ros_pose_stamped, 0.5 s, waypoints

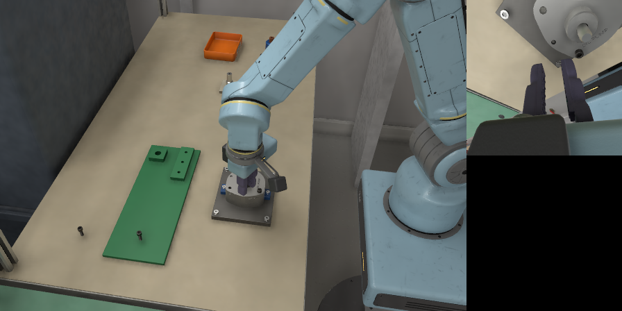R 442 98 88, 0 0 -100, -50 -86 0, 17. Camera 364 688 727, 12 -72 -68, -99 -17 0
pose: {position: {x: 0.4415, y: 0.0983, z: 0.0877}, orientation: {x: -0.965, y: 0.261, z: 0.003, w: 0.001}}
gripper: {position: 0.0174}

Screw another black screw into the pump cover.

pose: {position: {x: 0.5957, y: 0.1971, z: 0.0828}, orientation: {x: -0.965, y: 0.261, z: 0.000, w: 0.002}}
gripper: {position: 0.0206}
